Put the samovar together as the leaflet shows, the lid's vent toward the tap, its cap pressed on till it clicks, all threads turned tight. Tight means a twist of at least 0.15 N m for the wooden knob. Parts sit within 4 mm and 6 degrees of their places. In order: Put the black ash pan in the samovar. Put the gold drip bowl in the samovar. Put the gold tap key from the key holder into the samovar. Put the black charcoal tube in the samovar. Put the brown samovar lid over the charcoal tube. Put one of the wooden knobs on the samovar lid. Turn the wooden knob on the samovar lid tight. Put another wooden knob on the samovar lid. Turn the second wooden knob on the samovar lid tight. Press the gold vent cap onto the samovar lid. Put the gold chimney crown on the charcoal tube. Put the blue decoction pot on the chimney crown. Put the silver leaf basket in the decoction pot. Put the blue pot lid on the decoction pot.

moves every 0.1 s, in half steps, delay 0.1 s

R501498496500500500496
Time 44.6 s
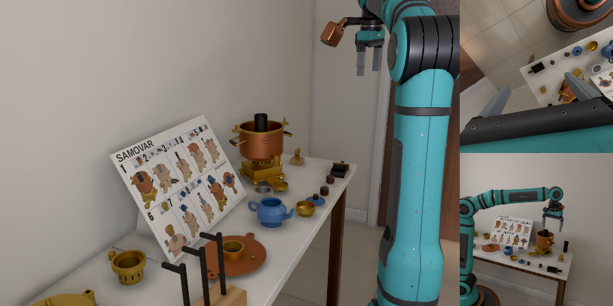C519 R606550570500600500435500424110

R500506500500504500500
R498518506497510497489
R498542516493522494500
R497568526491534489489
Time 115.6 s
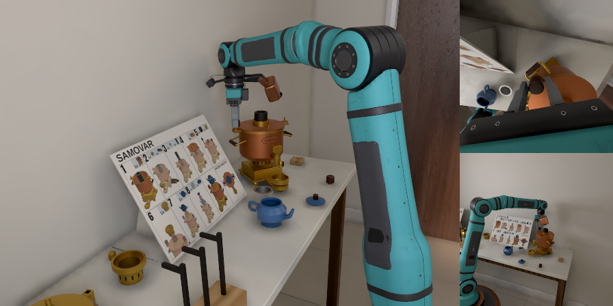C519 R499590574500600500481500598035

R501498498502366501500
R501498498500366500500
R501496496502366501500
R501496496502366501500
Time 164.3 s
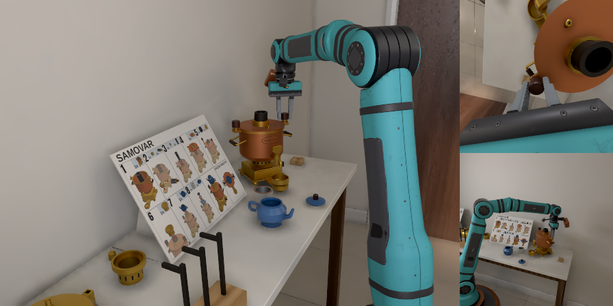C519 R543591592500600500401500517027

R501496498500644500500
R501496498500644500500
R501496498500644500500
R501496498500644500500
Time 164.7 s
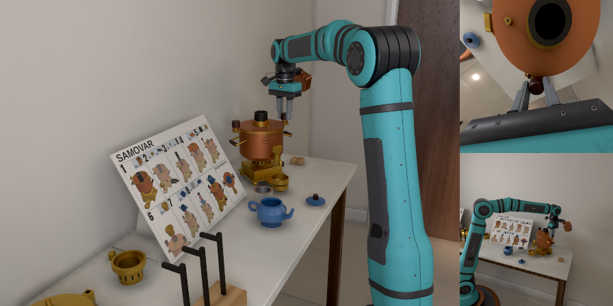C519 R542591592499600500445500584027

R501496498500644500500
R501496498500644500500
R501496498500644500500
R501496498500644500500
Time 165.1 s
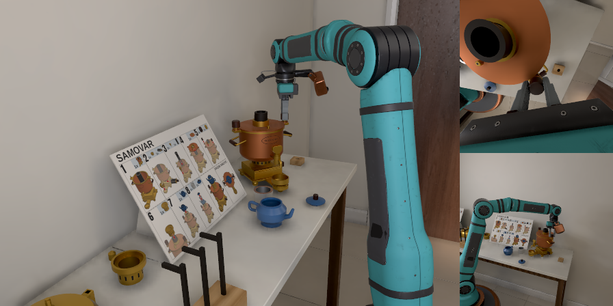C519 R542591592500600500534500594027

R501496496500644500500
R501496496500620500510
R501496496500576500508
hold
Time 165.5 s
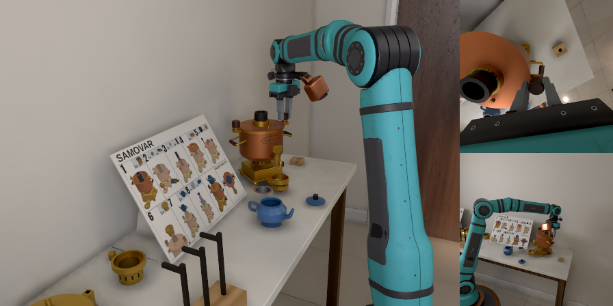C519 R543591592500600501584500553036

hold
R501496498500476500500
R501496498500432500500
R501496498500390500500
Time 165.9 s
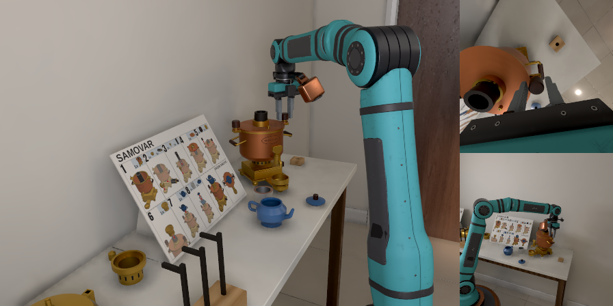C519 R543591592500600500586500551035

R499498498500366500500
R499498498500358500500
R499498496500356500500
R501496496500356500500
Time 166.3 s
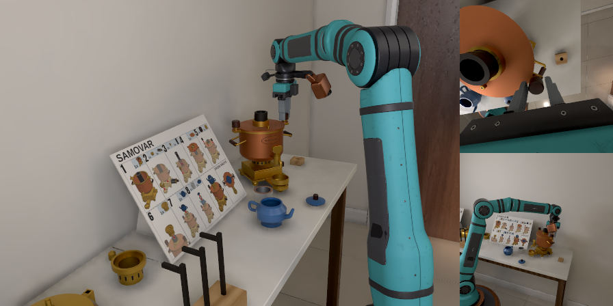C519 R542591592500600500529500596035

R501496496500356500500
R501496498502356501500
R501498498502356501500
R501498498502356501500
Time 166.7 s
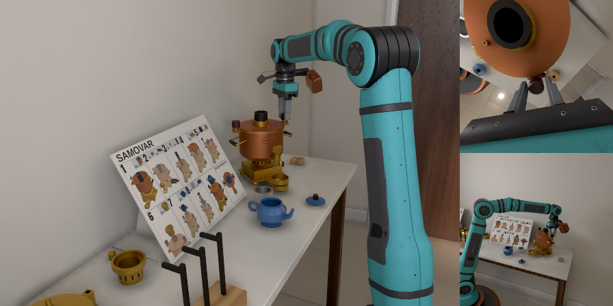C519 R542591592500600499450500587035

R501496496502356501500
R501496496502356501500
R501496496502356501500
R501496498502356501500
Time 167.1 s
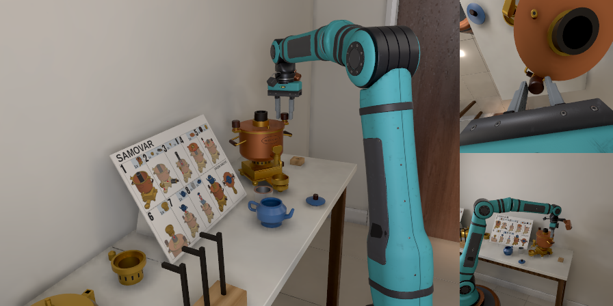C519 R543591592500600500403500522035

R499498498500356500500
R499498498500356500500
R501498498500356500500
R501496498500356500500
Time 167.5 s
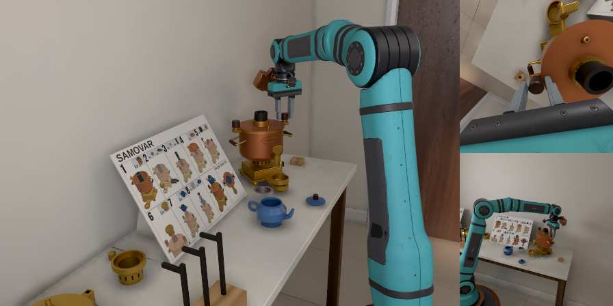C519 R542591592500600500423500436035

R501496498500356500500
R501496496500356500500
R501498496500356500500
R501496496500356500500
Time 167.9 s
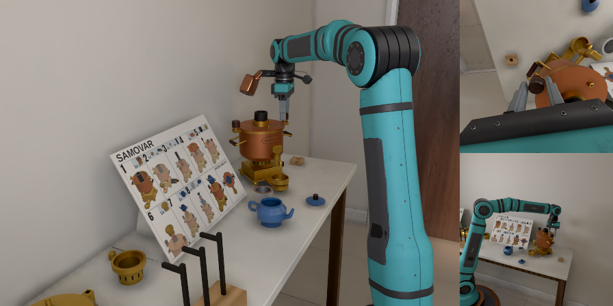C519 R543591592500600501495501400035

R501496498500356500500
R501496498498356499500
R501498498498356499500
R499498498498380499500
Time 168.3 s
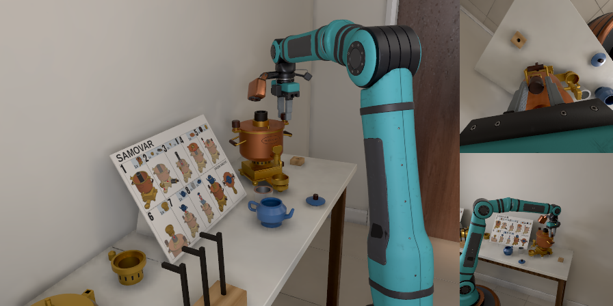C519 R543591592500600500570500428035

R499498498500424500500
hold
hold
hold
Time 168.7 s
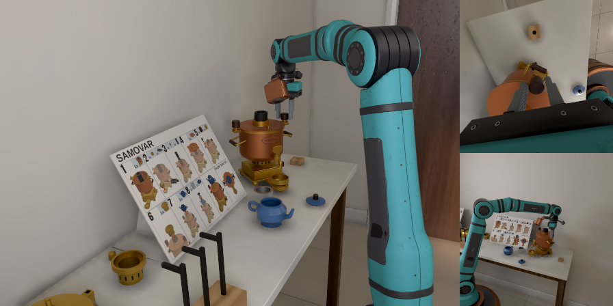C519 R542591592500600500589500455035

hold
R501496498500500500489
hold
hold
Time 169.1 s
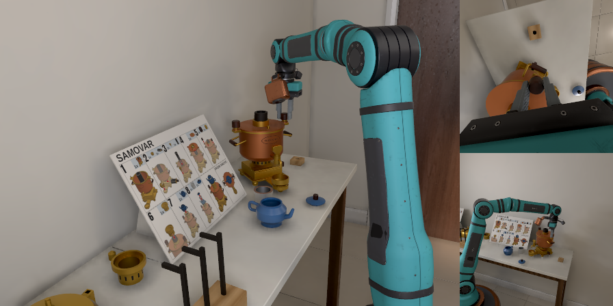C519 R542591592500600500589500455027

hold
R501496498500508500496
R501496498500546500500
R501496498500590500500
R501496498500624500500
R501496498500638500500
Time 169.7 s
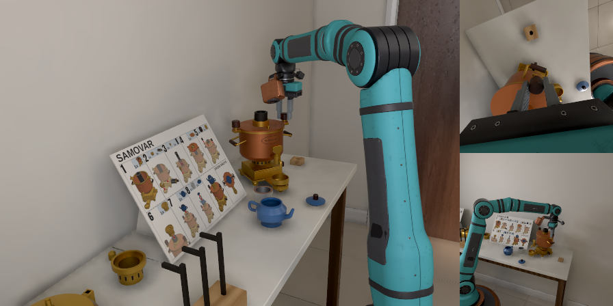C519 R542591592500600500573500431027

R501496498500642500500
R501496498500644500500
R501496498500644500500
R501496496500644500500
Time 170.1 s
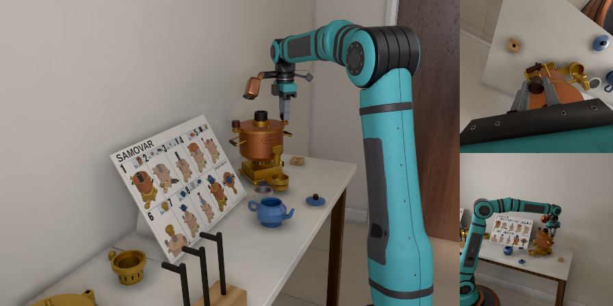C519 R542591592500600500501500400027

R501496496502644501500
R501496496502644501500
R501496496500644500500
R501496496500644500500
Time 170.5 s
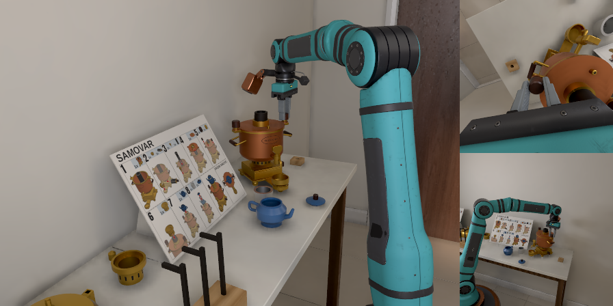C519 R542591592500600500421500439027

R501496496500644500500
R501496496500646500500
R501496496500646500500
R501496496500644500500
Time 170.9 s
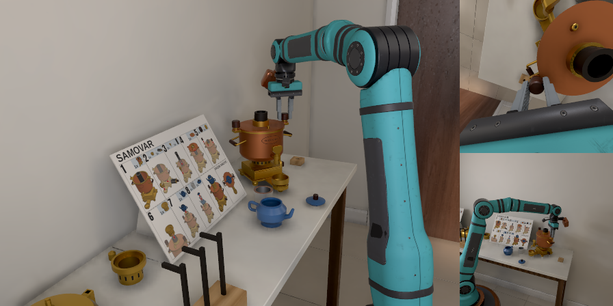C519 R543591592500600500400500507027

R501496496500644500500
R501496496500644500500
R499496496500644500500
R499496496500644500500
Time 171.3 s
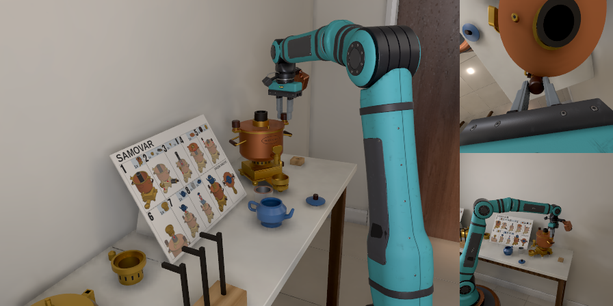C519 R543591592500600500437499578027

R499496498500644500500
R501496498500644500500
R501496498500644500500
R501496498499644502500
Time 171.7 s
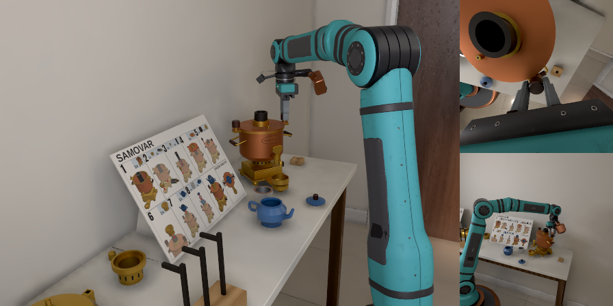C519 R543591592500600500524499597027

R501496498499644502500
R501496498499636502510
R501496498500598500508
R499496496500554500500
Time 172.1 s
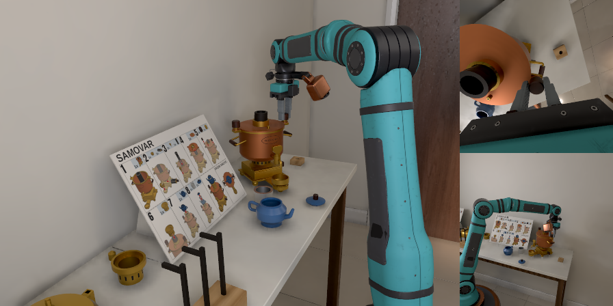C519 R543591592500600501581500559037

hold
R499496496499496502500
R501496498500454500500
R501496498500410500500
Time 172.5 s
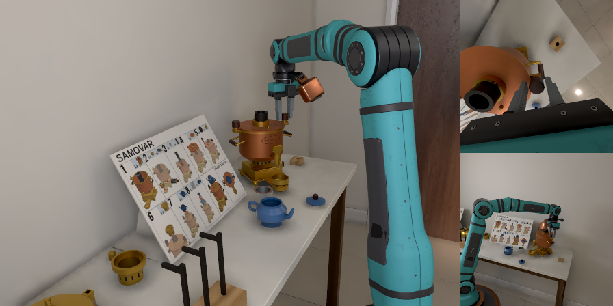C519 R542591592500600500588500548035

R501498498500374500500
R501498498500360500500
R501498498500356500500
R501496496501356498500
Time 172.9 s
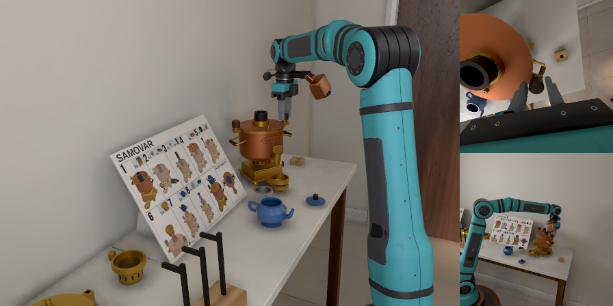C519 R543591592500600500539500592035

R499496496501356498500
R499496496502356501500
R499498498502356501500
R501498498502356501500
